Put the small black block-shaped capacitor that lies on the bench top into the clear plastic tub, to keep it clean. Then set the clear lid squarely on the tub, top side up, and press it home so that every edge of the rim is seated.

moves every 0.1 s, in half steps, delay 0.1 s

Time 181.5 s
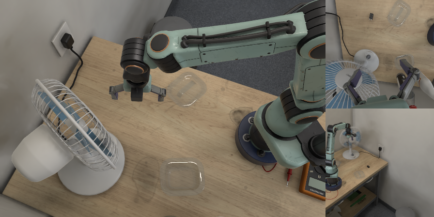C568 R485649317492599508600508498092e554580311

hold
R501512514493522504500
R501532535480558510500
R501550555468592512500
R499560566460608512500
R499562567457612509500
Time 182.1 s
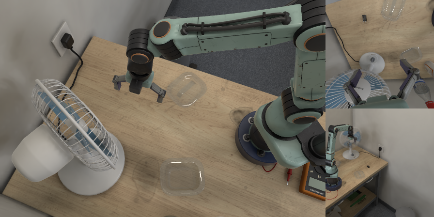C568 R485654323489599500593511464092e554580314

R499560567454614503500
R501560567453612499500
R501560567450612494500
R501562567447610490500
R499562567446608486460
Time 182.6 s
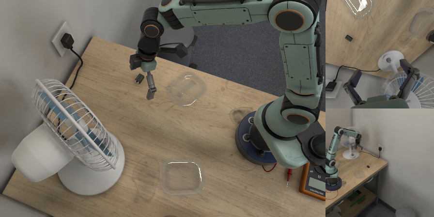C568 R485667337479596480537489408092e549584325

R499560567443606481460
R499560567442604477460
R499560567439602471500
R501562569438600467466
R501562569436598464500
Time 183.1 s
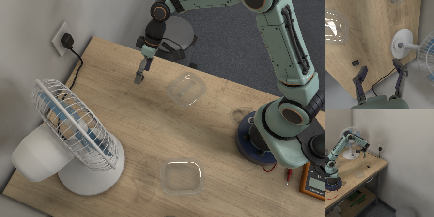C568 R485680351471587460463451421056e543593343

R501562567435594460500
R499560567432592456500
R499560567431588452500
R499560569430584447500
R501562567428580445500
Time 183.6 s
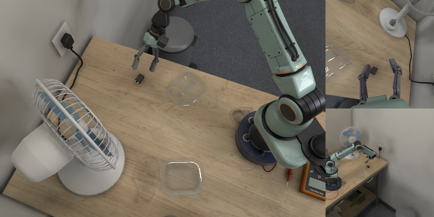C568 R485693365463574444414449490050e545612365

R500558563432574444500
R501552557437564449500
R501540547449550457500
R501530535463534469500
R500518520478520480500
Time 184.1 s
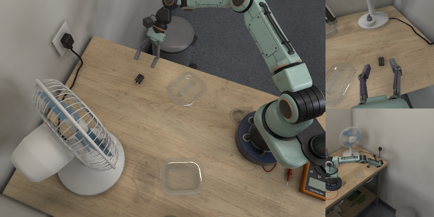C568 R485703377457559432412492547050e553639380

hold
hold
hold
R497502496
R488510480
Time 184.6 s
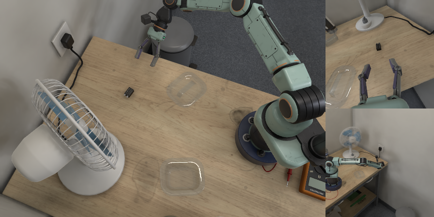C568 R485705379457557430415501553050e554645381

R478522460500502500500
R469530445500504500500
R466532440
R466532441500504500500
R469530445
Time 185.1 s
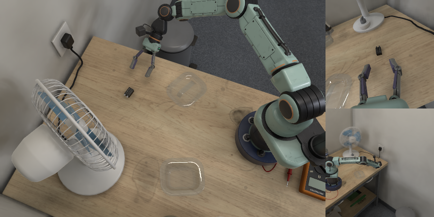C568 R480710370456557431416501554050e550644379

R475528454
R479526465
R485524474502502502500
R488524480
R491516485
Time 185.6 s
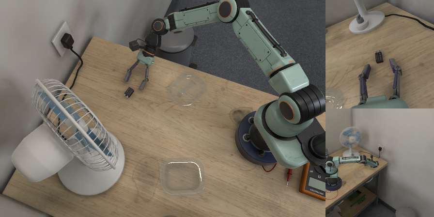C568 R475716362455557432417500555050e545645377

R495510493500500500500
hold
R500500500
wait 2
R497476496
R494460491
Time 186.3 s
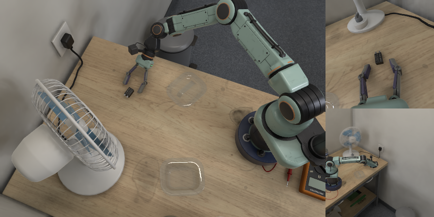C568 R474717361454557432417500555050e544646377

R491468484
R488496480
R488522480
R491532484
R494526491
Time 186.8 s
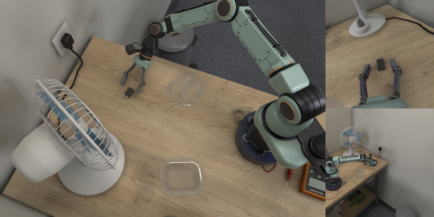C568 R472714358454557432417500555050e543643376

hold
hold
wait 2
R500500500500500500460
R500500500500500500460
R500500500500500500460
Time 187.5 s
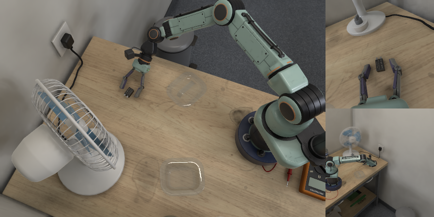C568 R472717357454557432417500555050e542645375

hold
R500500500500500500462
hold
hold
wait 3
R503458495
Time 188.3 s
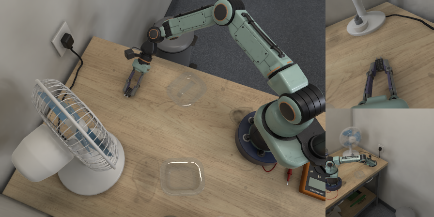C568 R472717357454557432417500555019e542645375

R506418489502496500500
R521398463510486498500
R538410435516474497500
R553434408520464498500
R561452396522458498500
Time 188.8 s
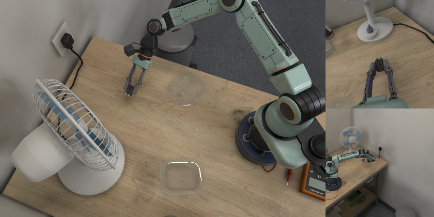C568 R475702350461562432412498548019e544630374

R563464388522454496500
R565472387520452496500
R567478385517450495500
R567486385513448495500
R567496383511448496500
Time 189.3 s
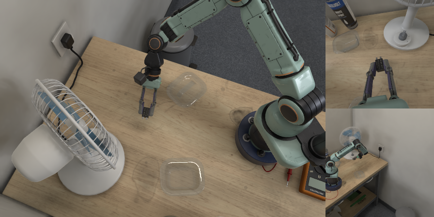C568 R489695327485572433402495517019e540610361

R567504383509448496500
R567512385505448495500
R565516387503448493500
R559518397499452494500
R552518410499458494500
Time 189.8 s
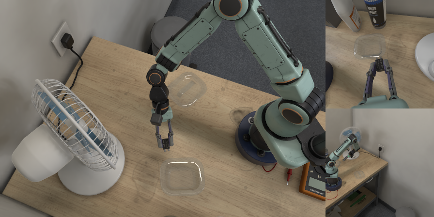C568 R502697303512576436402498479019e533604348

R540514433497470496500
R528510454498480498500
R515504475498490498500
hold
R502500498
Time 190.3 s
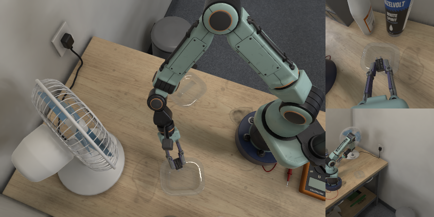C568 R509699291526574438408500462019e527605341

hold
hold
R506522489507500503500e491508494
R512544477511500506500
R516560468516498507500
R515558471516498507500
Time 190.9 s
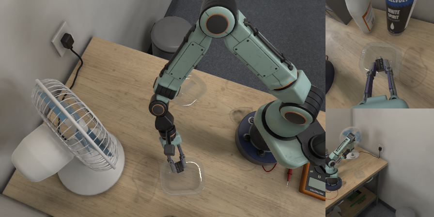C568 R510704288525577441408500461019e526607340

R511548475513500506500
R510538480509500504500
R507530486
R506526489502500502500
R503518493
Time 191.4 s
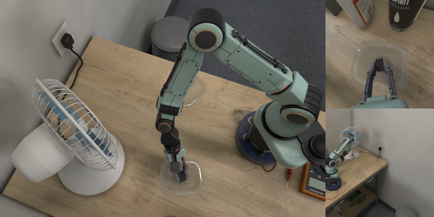C568 R512713284523582447408500461019e520611335

hold
hold
hold
R500500500500500500510
hold
hold
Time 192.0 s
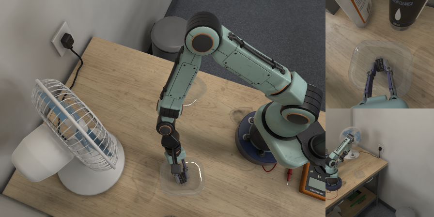C568 R513715283522582447408500461019e519613334

hold
hold
hold
R495456517500498502500
R489416537501492506500
R492400573505470517500
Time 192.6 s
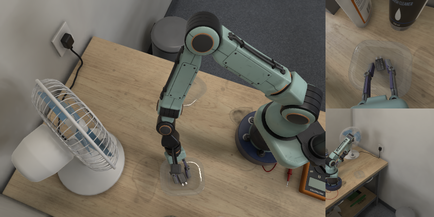C568 R512714283522582447408500461029e520612334

R498418602510444531500
R507448627514418540500
R511468638517402544500
R514486644516390542500
R515496646518384537500
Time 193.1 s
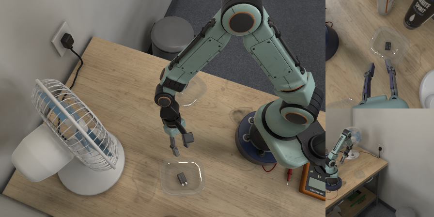C568 R512698304522590462432487428029e534595332

R515506648518382529500
R515516648521382522516e503496495
R515528646521382514500
R514536644520384508500
R513536630518394500500
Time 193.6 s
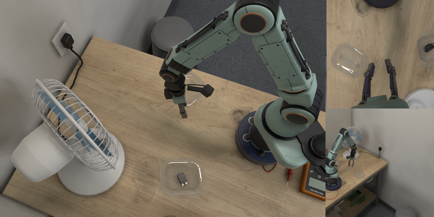C568 R515700334520598492509490401030e537591330

R512532614518406497500
R508526584515430495500
R506518560511450496500
R503510534
hold
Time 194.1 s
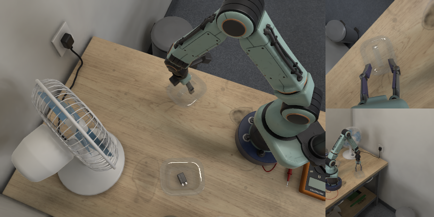C568 R518706356519597515565499424045e532596332

R501502504502496500500
R500500500
hold
hold
R504522497500502500500
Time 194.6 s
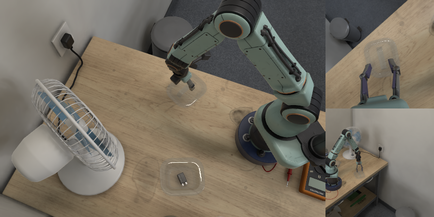C568 R518706357519597518569500428045e532597332

R507542493500506500500
R509554492
R507546496
R504528499
R502514500
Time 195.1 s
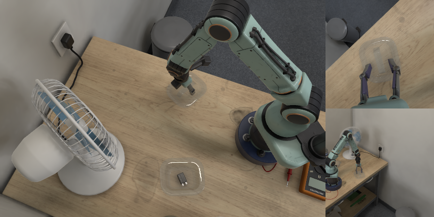C568 R519714356519597517567500426045e527602333

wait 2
R500500500
hold
R500500500500500500460
R500500500500500500460
R500500500500500500460
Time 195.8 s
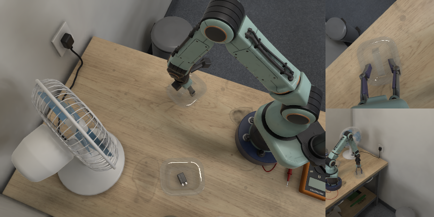C568 R519715356519597517567500426045e526603334

R500500500500500500460
hold
hold
hold
hold
R500456500
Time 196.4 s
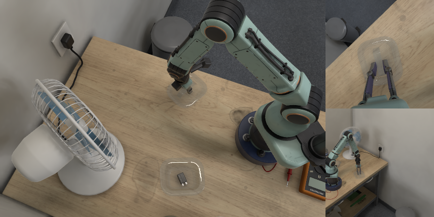C568 R519715356519597518567500426016e526603334

R499412496498496500500
R497388474494476499500
R497398445488450500500
R495434415482422502500
R494464395480402502500
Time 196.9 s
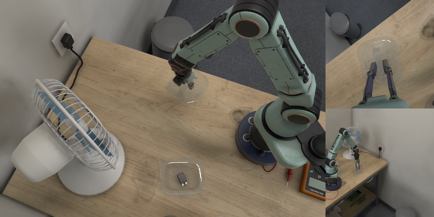C568 R519699351516597517578498438016e537592328

R491486383480392504500
R490494380483388505500
R490496380485388507500
R491496382489388508500
R491496382492386510500
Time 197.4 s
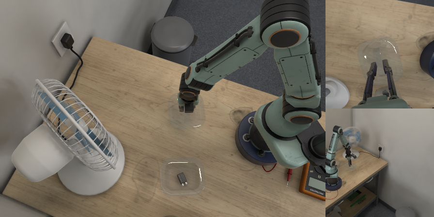C568 R517696327501599511599497511016e545585318

R490496380496386511500
R490496380500386512500
R490496380503388514500e506498466
R491496382505388515500
R491496383507390517500
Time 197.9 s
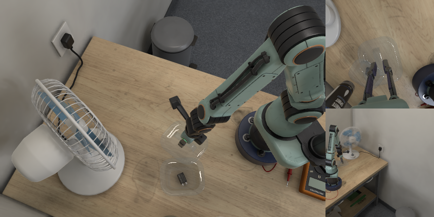C568 R515695302486599505559504580016e547583310

R493498391511398516500
R494504407511414516500
R495514436508442511500
R499522465504468507500
R499522486
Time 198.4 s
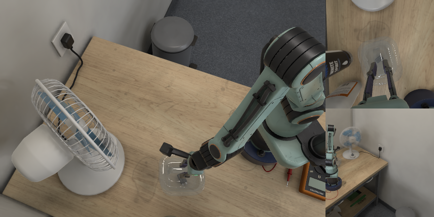C568 R513696283475597500500500600016e546585302

R499520496500496502500
R500514500
R500510500
hold
hold
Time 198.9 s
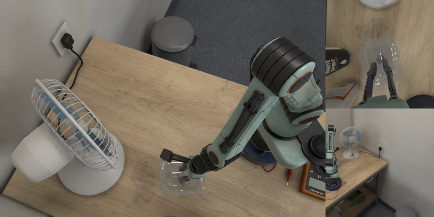C568 R513699282474596499497500600016e542587300

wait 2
R504508501
R508516500500502500500
R508524500
R504522499
R500520500
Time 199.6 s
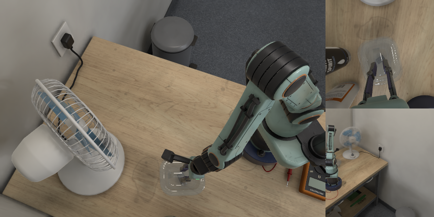C568 R514702282474596499497500600016e540589299

R500514500
R500512500
R500512500
R500512500
R500510500
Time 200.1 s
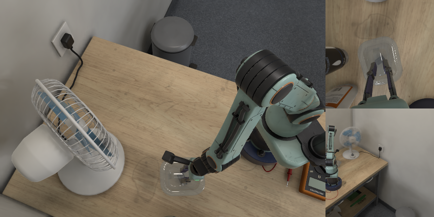C568 R514705282474596499498500600016e536591298

R500510500
hold
hold
R500506500
R500500500
hold
R500500500500500498523
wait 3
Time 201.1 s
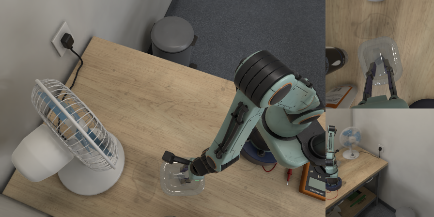C568 R514705282474597499498500600028e536592298

hold
hold
R500492500
R500458498
R497418496
R495396495
